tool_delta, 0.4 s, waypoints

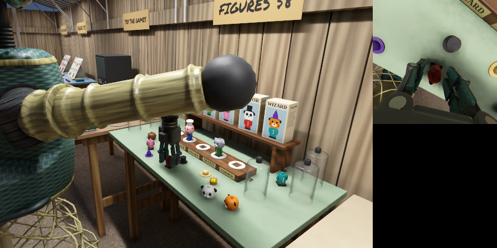R -62 470 928, -1 100 0, 78 0 -62, 50. Base. Camera 505, 1 32 95, 100 -2 0

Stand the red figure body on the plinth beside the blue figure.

R500500500501501499468 B500500500
